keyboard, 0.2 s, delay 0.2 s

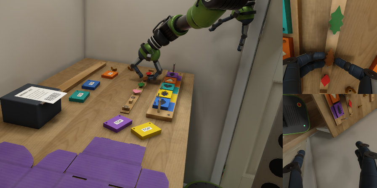R 382 166 1090, -33 91 24, -74 -41 54, 126, tips 0 -75 146, 12 74 147, -12 74 147. L 49 358 1017, -6 100 1, -99 -6 15, 22, tips 0 20 129, 12 -19 130, -12 -19 130. Base. Camera 373, 4 39 92, 100 -9 0

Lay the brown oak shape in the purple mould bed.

L> x12 thumb 0 -3 0 index 0 2 0 middle 0 2 0
